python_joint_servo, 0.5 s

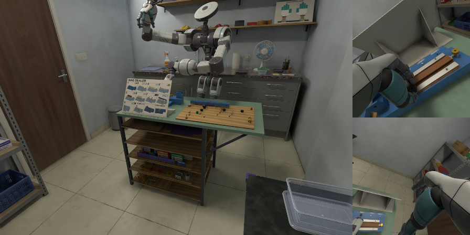R joints 114 47 -57 104 -104 107 -131, 650 -220 1494, 0 0 -100, 100 0 0, 119, tips 21 -14 152, 30 130 154, 6 130 155. L joints 79 21 -92 109 30 -98 105, 603 -80 917, 0 0 -100, -95 -30 0, 24, tips 21 -36 153, 33 -80 155, 9 -81 154. Torso joints 542. Base. Camera 1834 1043 1395, -70 -58 -41, -63 78 -4
right.servo_j([1.984, 0.826, -0.991, 1.814, -1.820, 1.860, -2.279])
right.gripper.move(0.119)
right.move_thumb(0.021, -0.014, 0.152)
right.move_index(0.030, 0.130, 0.154)
right.move_middle(0.006, 0.130, 0.155)
left.servo_j([1.382, 0.359, -1.600, 1.903, 0.525, -1.713, 1.827])
left.gripper.move(0.024)
left.move_thumb(0.021, -0.036, 0.153)
left.move_index(0.033, -0.080, 0.155)
left.move_middle(0.009, -0.081, 0.154)
torso.move(0.542)
base.move(0.000, 0.000, 0.000)

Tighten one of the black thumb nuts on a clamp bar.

right.servo_j([1.983, 0.826, -0.991, 1.814, -1.820, 1.859, -2.280])
left.servo_j([1.348, 0.293, -1.560, 1.839, 0.546, -1.876, 1.987])
left.move_index(0.034, -0.080, 0.155)
